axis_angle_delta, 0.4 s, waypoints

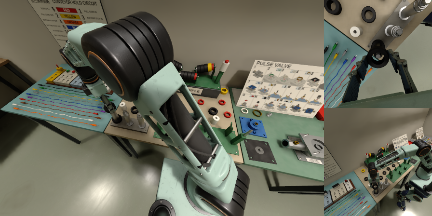R 288 515 179, 0 0 -100, -58 -81 0, 58. Base. Camera -8 151 657, 58 13 -80, 21 -98 0

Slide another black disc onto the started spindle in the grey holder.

position: -0.1 0.1 -4.3; rotation: 0.49 0.81 -0.33 0.2; gripper: 4.9
base: 0.0 0.0 0.0
